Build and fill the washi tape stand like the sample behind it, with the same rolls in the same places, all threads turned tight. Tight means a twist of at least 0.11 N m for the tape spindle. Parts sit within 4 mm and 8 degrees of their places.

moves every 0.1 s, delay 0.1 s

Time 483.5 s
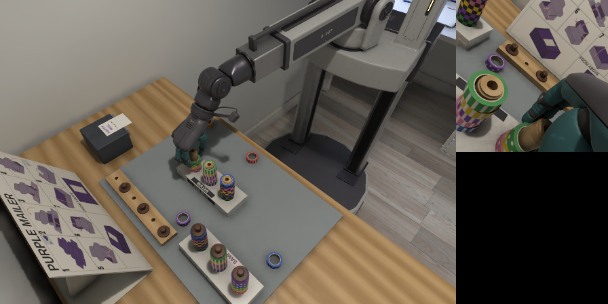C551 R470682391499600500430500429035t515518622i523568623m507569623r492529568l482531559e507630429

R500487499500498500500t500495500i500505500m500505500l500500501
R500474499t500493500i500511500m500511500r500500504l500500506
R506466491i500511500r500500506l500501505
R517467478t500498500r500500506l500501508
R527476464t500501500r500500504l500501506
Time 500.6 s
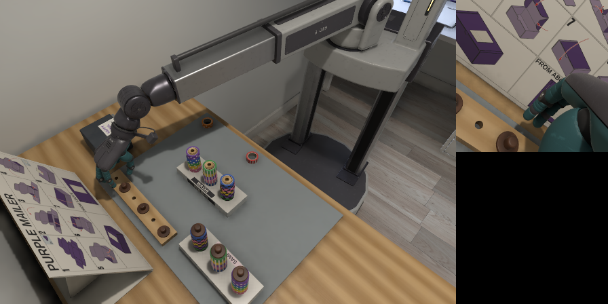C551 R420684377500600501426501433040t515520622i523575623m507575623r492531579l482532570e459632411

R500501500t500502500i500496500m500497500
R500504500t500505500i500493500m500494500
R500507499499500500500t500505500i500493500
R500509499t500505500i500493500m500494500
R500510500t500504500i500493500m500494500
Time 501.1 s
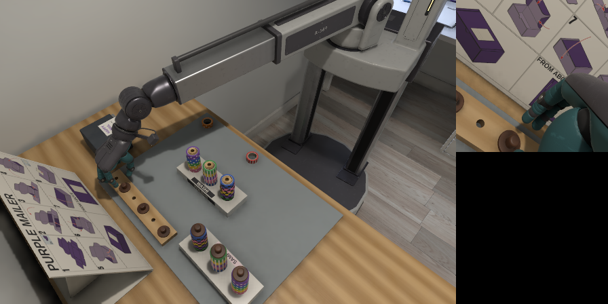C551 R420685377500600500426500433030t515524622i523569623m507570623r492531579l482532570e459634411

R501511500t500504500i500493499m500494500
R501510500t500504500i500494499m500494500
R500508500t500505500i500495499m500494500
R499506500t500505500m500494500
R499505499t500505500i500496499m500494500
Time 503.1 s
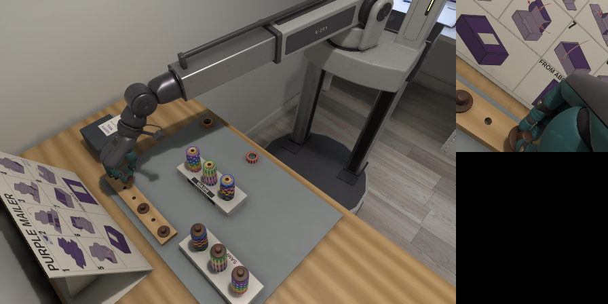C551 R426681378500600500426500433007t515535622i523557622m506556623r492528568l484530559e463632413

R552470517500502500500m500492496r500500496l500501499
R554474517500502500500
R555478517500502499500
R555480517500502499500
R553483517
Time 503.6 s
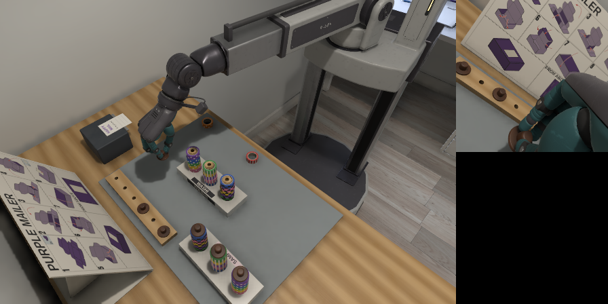C551 R453666387499600499423499436006t516535622i523557622m506556623r492528565l483531557e490618422

R545487514501501499500
R532491510
R516496504
Rt500512495i499494498m500494497r500501498
R499500500t499509497i499495499m500495498
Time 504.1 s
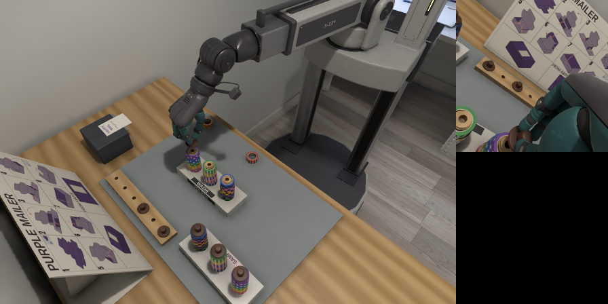C551 R471661392500600500422499437007t515535622i523557621m506556623r492528565l483531557e510613428

hold
R499501500
R499506499
R498511498
R498511498
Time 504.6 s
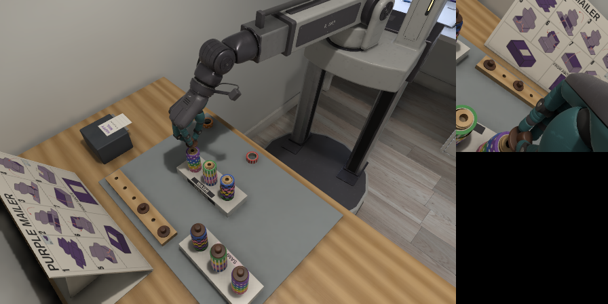C551 R471663392500600500422500437007t514534622i523556621m506557623r492529564l483531557e509614428

R499510499
R500509500
R499509500
R499508500
R499507500
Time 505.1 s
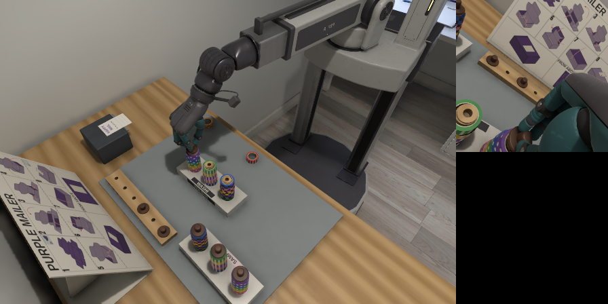C551 R470668392500600500422500437007t514534622i523556621m506557623r492529564l483531557e509618428

R500505500t501510496
hold
hold
hold
Rt501505499i500498500m500497499
Rt500500501i500501500m500501500r500500499
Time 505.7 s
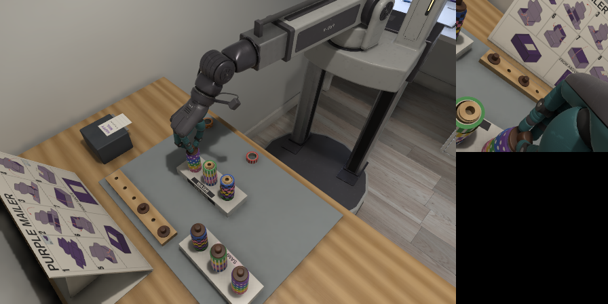C551 R471669392500600500422500437007t514534621i523556621m506557623r492529564l483531557e509619428

Rt500499500r500500499
Rm500501500r499500500
Rt500499499i500501500m500501500r499500500
Rm500501500r500500499
Rt500495500i500505501m500505500r500500501l500500501
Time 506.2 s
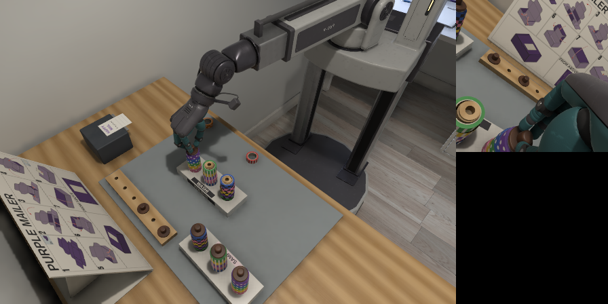C551 R471669392500600500422500437011t514532622i524558622m506558624r492529565l483531557e509620428

R499500499t500492500i500512501m500510499r500500503l500500502
Ri500510500m500510499r499501509l500500509
Rt501497500i500506500l500500506
R499500500m500502500r499501506l500501509
Rr500501503
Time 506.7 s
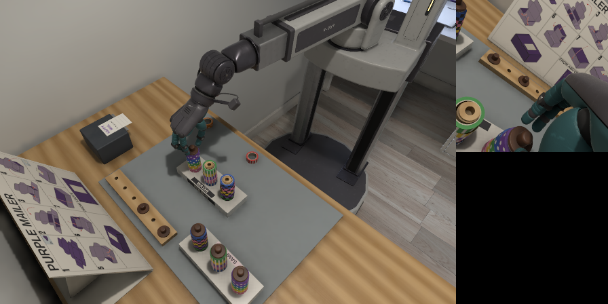C551 R470669392500600500422500437029t514525622i524568623m506569623r492529572l483531563e509620428

R498494499t500501500r500501503l500501505
R495483496r500501502
R487481487r500501502l500501502
R475489476l500501502
R465502467500499500500
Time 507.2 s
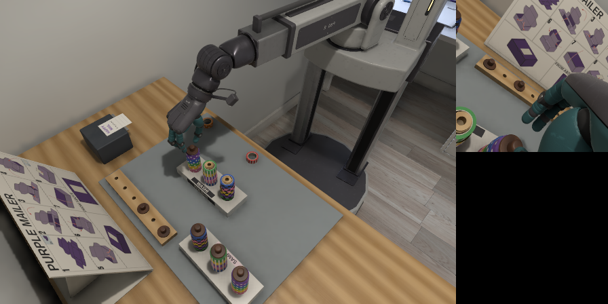C551 R468664390500600500422500437028t515526622i524569623m506569623r491531578l482532569e507615425

R461512463500498500500
R461519462
R461524463499498500500
R463528465
R466530467500499501500
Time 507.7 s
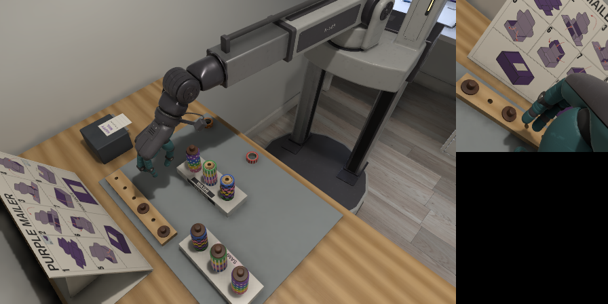C551 R449670371501600500424501435028t515526622i524569623m506569623r491532579l482532570e486620408

R472529472500499501500
R481526481
R490518490
R497509497
hold
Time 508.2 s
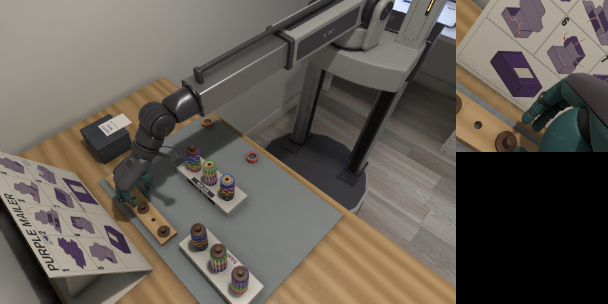C551 R436683359501600500425501434028t515526622i524569623m506569623r491532579l482532570e474632396

hold
hold
R500507500t500503500i500497500m500496500
R500513499500499500500t500504500i500495500m500495500
R500516499m500495500
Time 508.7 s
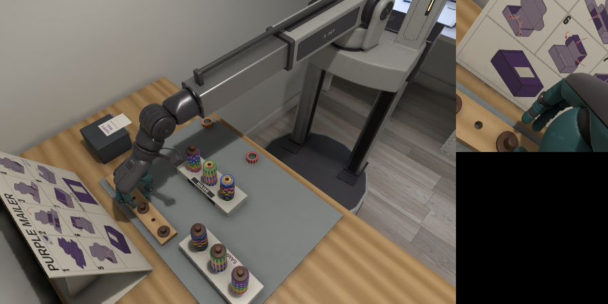C551 R436685359500600500425500434027t515527622i524568623m506568623r491532579l482532570e474633397

R500515500t500504501i500495500m500495500
R500511500t500503500i500495499m500495500
R499508500t500504500m500495500
R500505500t500505500i500497500m500495500
R500503500i500499500m500495500
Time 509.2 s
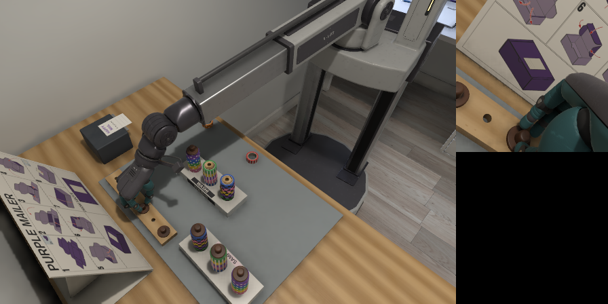C551 R436691359500600500425500433013t515532622i524560622m506560623r491532579l482532570e474639396

R500502500t500504500
Rt500499500i500498500m500500499
Rt500502499i500499500m500498499
Rt500507497i499497499m500495498r500499498
Rt501513495i499495499m500492497r500499496l501499497
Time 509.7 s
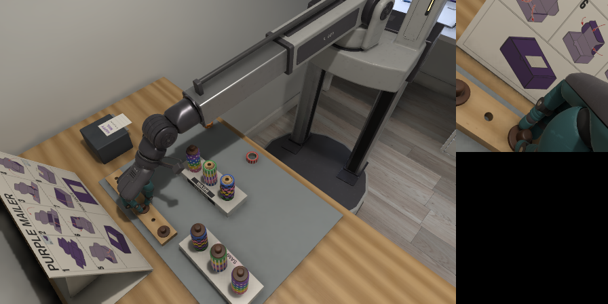C551 R436692359500600500425500433010t515534622i524560622m506558623r491532579l482532570e474640396

Rt501512496l502499496
R500498500r500499496
R501487501r500499496l502499496
R505474503r500499496l501499496
R518464508500499500500r500499496l501499496
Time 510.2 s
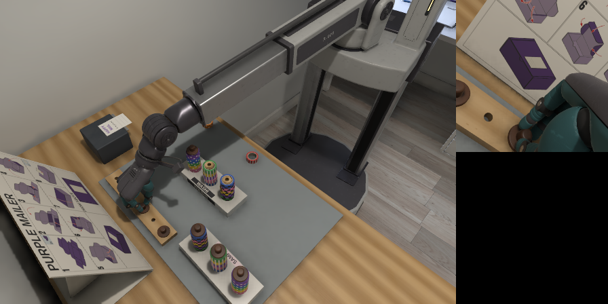C551 R437691359500600500425500433007t515536622i524559622m506557623r492530574l483531565e474638397

R532460514r500499496l501499496
R542464519500498500500i499495499r500499496
R547470522t501513495i499494498m500493497r500499496l500500498
R550474523500498499500t501515494m499492496r500499496
R551477523500498499500i498493498r500499496l500501499
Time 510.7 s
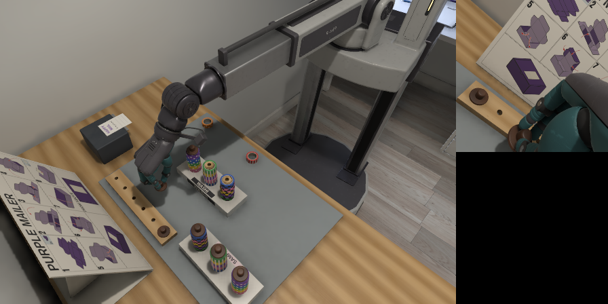C551 R453672367499600500427499432007t515536622i524559622m506557623r492529569l484529560e490622405

R551480523r500500496l500501499
R550483522500498500500t501514495i498492498m500493497
R541486518i499491498l500501499
R529491513501499499500
R514496507r500501497
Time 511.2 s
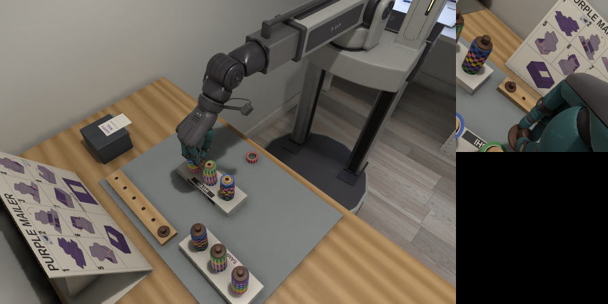C551 R479662378499600499429498430006t516537622i524560622m506555622r492528565l483531557e515614418

R504499502t500512495i498494498m500495498
Rt500510497i498495499m500497499
hold
hold
Rm500496498
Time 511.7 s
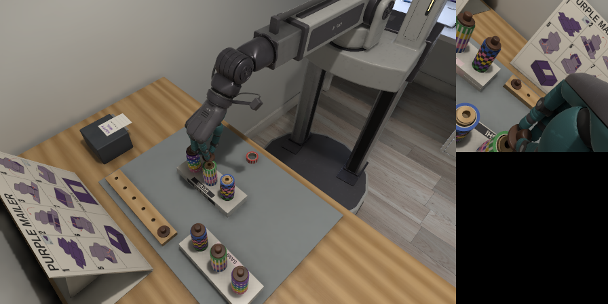C551 R483661380500600500429500430006t515536622i524559622m506556623r492529564l483531556e518613419

R499503500
R499508500
R499511500
R499511500
R499510500
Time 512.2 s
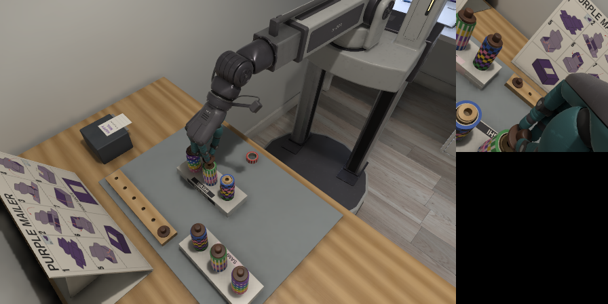C551 R483664380500600500429500429006t515536622i523559622m506555623r492529564l483531556e518615419

R499509499
R499508499
R499508500
R499506500
hold
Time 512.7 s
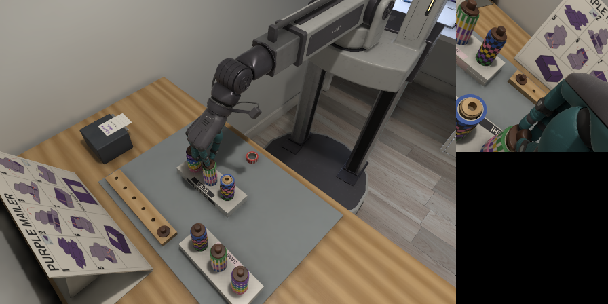C551 R483668380500600500429500430006t515536622i523559622m506555623r492529564l483531556e518619419

hold
hold
Rt500506498i500497499m500498499r500500499
Rt500499500i500499500m500499500r500500501
Ri500501500m500501500r499500500
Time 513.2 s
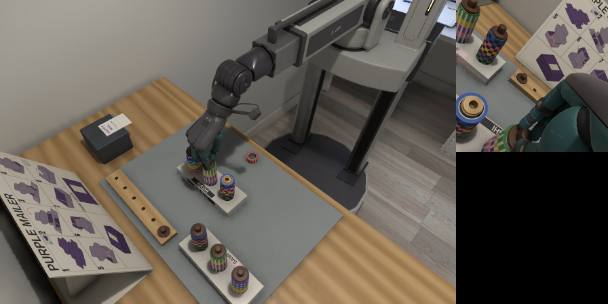C551 R483669380500600500429500430007t515536622i524559622m506556623r492529564l483531556e518619419

Rr500500499
Rt500500499i500502501m500502500r500500499
Rt500499500m500502500
Rt500495500i499505501m500506500r500500501
Rt500493500i500508500m500510500r500500505l500500502
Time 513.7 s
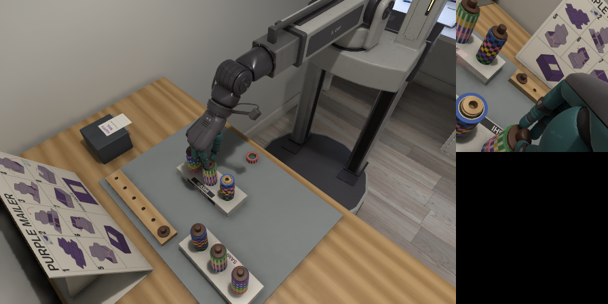C551 R483669380500600500429500430011t515533622i524561623m506558623r492529564l483531556e518619419

Rt500493500i500508500m500510500r499501510l499500507
Ri500504500l500501510
Rr499502508l500501507
Rl500501506
Rl500500505
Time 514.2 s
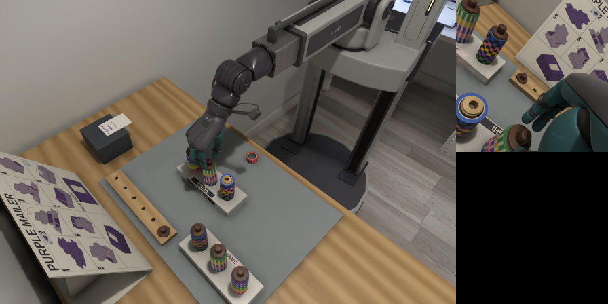C551 R483669380500600500429500430028t515526622i523569623m506569623r491530575l483532566e518619419

Rr500501502l500501504
R498494498
R496483495l500501502
R488481486
R477489472500499500500l500500501
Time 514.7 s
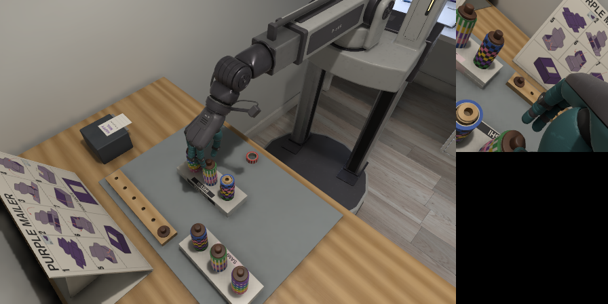C551 R482665378500600500429500430028t515526622i523569623m506569623r491532579l482533570e517617418

R469502461500498500500
R466512457500498500500
R466520456499498500500
R467524457499498500500
R468527459499498500500
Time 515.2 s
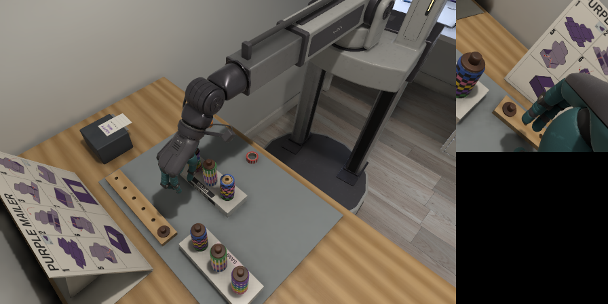C551 R466669358500600500431500427028t515526622i523569623m506569623r491532579l482532570e501618401

R470530462
R475530469500499501500
R483527479500499501500
R490518488
R496509496499500500500
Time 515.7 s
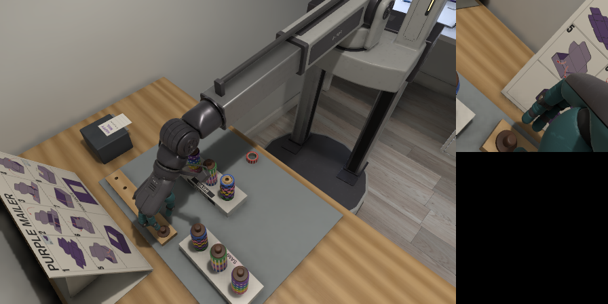C551 R453683342500600501433501426028t515526622i523569623m506569623r491532579l482532570e487630384

hold
hold
hold
R500506500t500504500i500495500m500497500
R500513501t500506500i500493500m500495500
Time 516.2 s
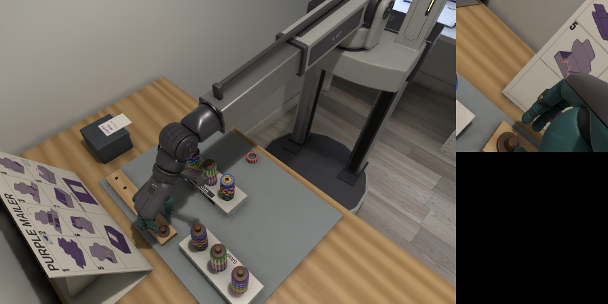C551 R453684342500600500433500426028t515526622i523569623m506569623r491532579l482532570e486632383

R501516501i500493499
R500514501t500505500i500493499m500495500
R500511500t500505500m500495500
R499508500t500505500i500498500m500495500
R500505500t500505500i500497500m500495500
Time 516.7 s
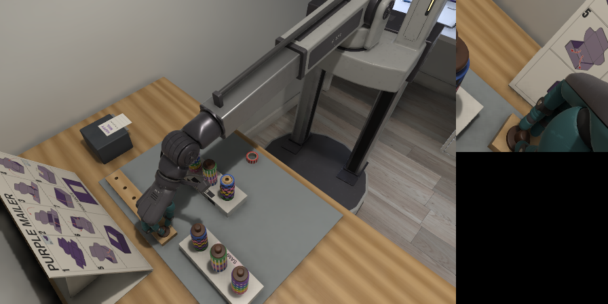C551 R453691342500600500433500426011t515534622i523559622m506561623r491532579l482532570e486638383

R500503500t500505500i500501500
R500502500t500504498i500498500m500498499r500499499
Rt501509496i499495499m500496497r500499496l501499498
Rt502514493i499492498m500493496l501499496
Rt501510496i499495499m500495498r500499496l502499496
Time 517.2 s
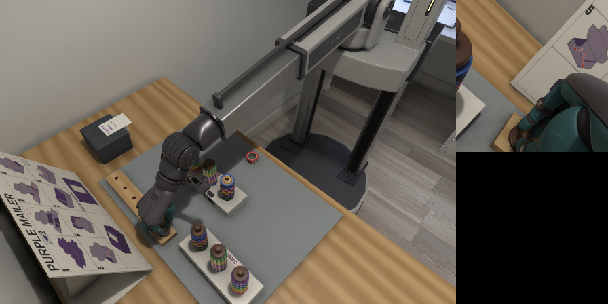C551 R453692342500600500433500426007t515537622i524558622m506559623r491531577l482532569e486639383

Rr500499496l502499496
Rm500495498r500499496l501499496
R500498501t501510496i499495499r500499496l501499496
R501488501r500499496l501499496
R504475503t501511496r500499496l501500497
R515465510500499500500m500494498r500499496l500500498
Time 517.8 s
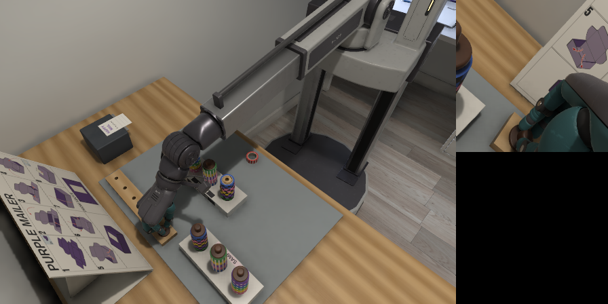C551 R453690342500600500433500426007t515537622i524558622m506559623r492529571l484530562e486638383

R528460518r500499496l500501498
R538464524500498500500t502512495i499494498m500494497r500499496
R543469526t502514495m500493497r500500496l500501499
R546474527500498500500l500501499
R547477529t501513495r500500497
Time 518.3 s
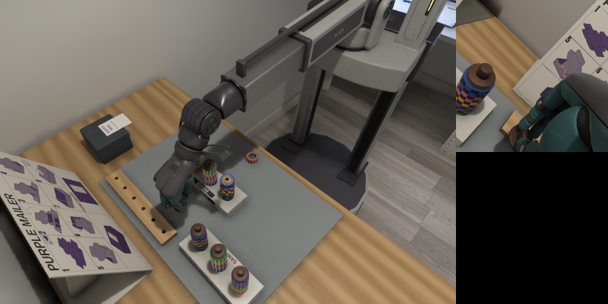C551 R468672351499600499435499424007t516537621i524558622m506559623r492528567l483531558e501622393

R547480530501498499500i498493498r500500497
R545483528
R536487522
R526491516
R513496508500499499500
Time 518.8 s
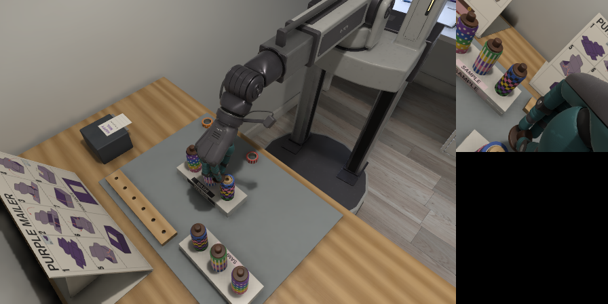C551 R492662365499600500436499423007t516537622i524558622m507559623r492528565l483531557e523614408

R504498502
R499500500
hold
hold
hold
R500505499
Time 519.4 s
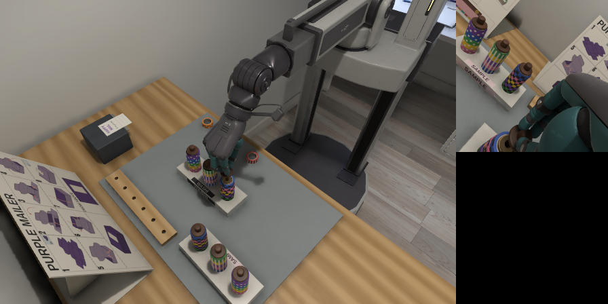C551 R495661367500600500437500422007t515537622i524558622m507559623r492528565l483531557e526613411

R500510499
R500512499
R499510500
R499509500
R499508500
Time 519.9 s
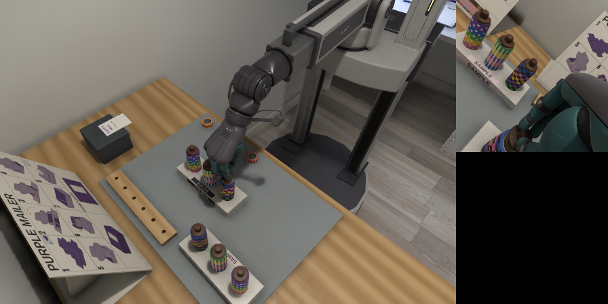C551 R495666367500600500437500422007t515537622i524558622m507559623r492528565l483531557e526616410

R499508500
R499507500
R499505500
hold
hold
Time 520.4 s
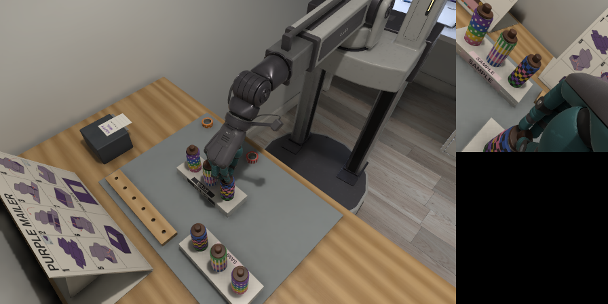C551 R495669367500600500437500422007t515537622i524558622m507559623r492528565l483531557e526619410

Rt502509496i499495498m499494497
Rt501503499i500498500m500498499r500500499
Rt500499500i500501500m500501500r500500501l500500501
Rr499500500l500500499
Ri500501500m500501500r500500499l500500499
Rt500499500i500501500m500501500r500500499l501500500
Rt500497500i500503500m500503500l500500501
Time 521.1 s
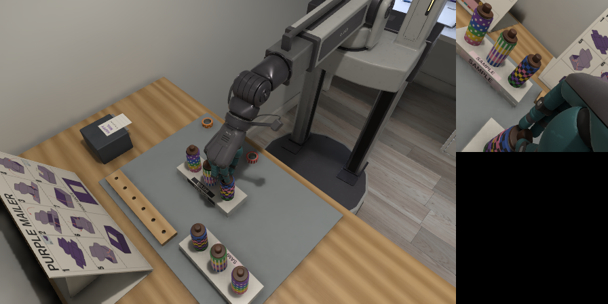C551 R495669367500600500437500422010t516535622i524560622m506561623r492528565l483531556e526619410

Rt500491500i500512501m500508500r500500503l500499504
Rt500489500i500513500m500511500r500499505l500499507
Rt500488500i500514500m500511500r499502508l500499508
Ri500507500r499501506l500501508
Rl500501506
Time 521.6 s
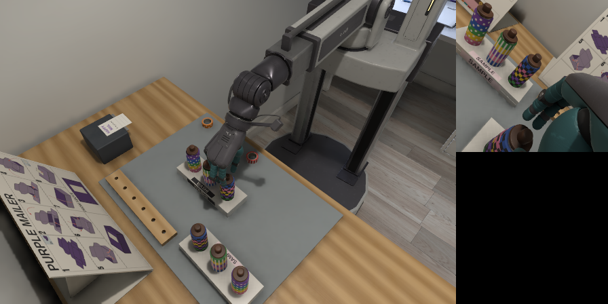C551 R495669367500600500437500422036t516523622i524575623m506573623r492529572l483530563e526619410

Ri499499500r500501503l500501504
Rr500501502
R500497500r500501502l500501502
R501481501r500501502l500501502
R503462505l500501502
R509449513l500501502
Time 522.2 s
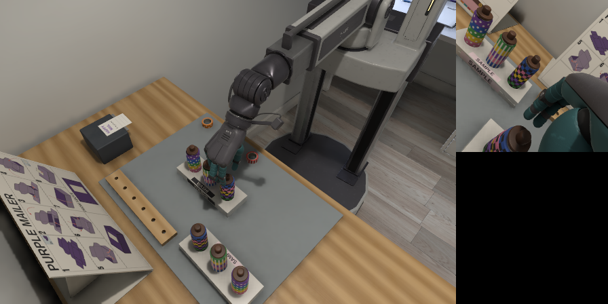C551 R496666367500600500437500422040t515520622i523575623m507575623r491531577l482532568e526617411

R515446519l500501502
R516455521
R514469518l500500501
R508485511
hold
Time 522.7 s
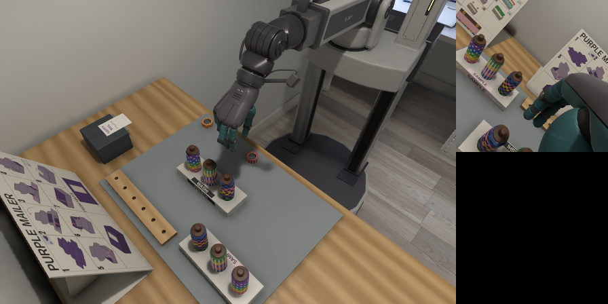C551 R503643376500600499437499422040t515520622i523575623m507575623r491531578l482532570e533598419

R499500500
hold
hold
hold
hold
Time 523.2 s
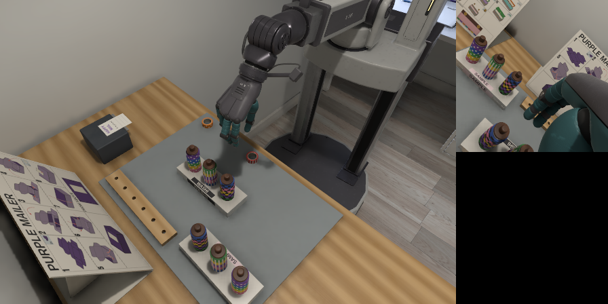C551 R503642377500600500437500422040t516520622i523575623m506575623r491531578l482532570e533597419

hold
hold
hold
hold
hold
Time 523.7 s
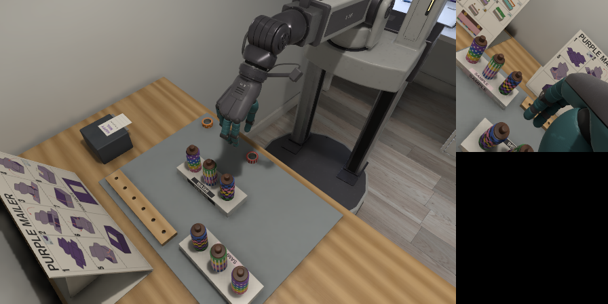C551 R503642377500600500437500422040t515520622i523575623m506575623r491531578l482532570e533597419

done
